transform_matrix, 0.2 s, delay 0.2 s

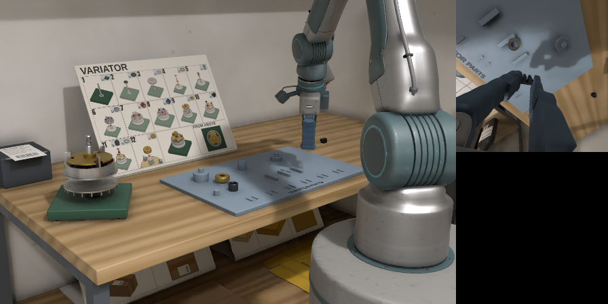R 468 -286 84, 14 -18 -97, 60 -76 23, 19. Base. Camera -404 795 460, 71 -65 -28, -68 -74 1
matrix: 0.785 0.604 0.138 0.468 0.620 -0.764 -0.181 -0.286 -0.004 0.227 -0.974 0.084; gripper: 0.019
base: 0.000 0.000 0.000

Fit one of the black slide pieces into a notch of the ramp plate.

matrix: 0.745 0.649 0.156 0.506 0.667 -0.727 -0.162 -0.176 0.008 0.224 -0.974 0.110; gripper: 0.011
